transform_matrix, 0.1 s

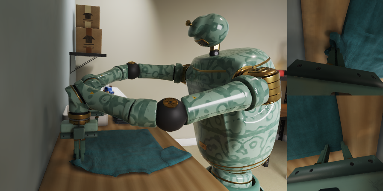R 639 -152 14, 0 0 -100, 100 0 0, 36. L 673 109 15, -1 0 -100, -100 1 1, 3. Base. Camera 643 792 337, -24 -96 -16, -97 24 5
right matrix: 0.000 1.000 0.000 0.639 1.000 0.000 0.004 -0.152 0.004 0.000 -1.000 0.014; gripper: 0.036
left matrix: -0.007 -1.000 -0.009 0.673 -1.000 0.007 0.001 0.109 -0.001 0.009 -1.000 0.015; gripper: 0.003
base: 0.000 0.000 0.000

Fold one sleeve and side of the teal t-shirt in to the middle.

right matrix: 0.000 1.000 0.008 0.637 1.000 0.000 0.005 -0.152 0.005 0.008 -1.000 0.011; gripper: 0.026
left matrix: -0.006 -1.000 -0.013 0.673 -1.000 0.006 0.002 0.109 -0.002 0.013 -1.000 0.013
